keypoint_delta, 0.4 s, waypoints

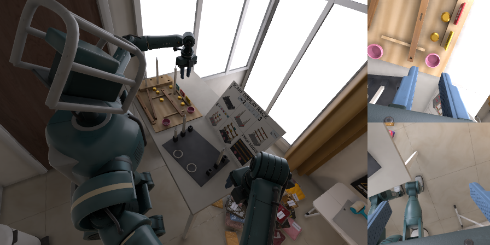R 203 541 176, 0 100 -2, 34 -2 -94, 110. L 54 603 910, 0 100 -1, 83 0 56, 30. Base. Camera 869, 6 74 67, 100 -8 0

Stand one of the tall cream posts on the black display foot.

R500500500 L443492635501500500498500504 B500500500
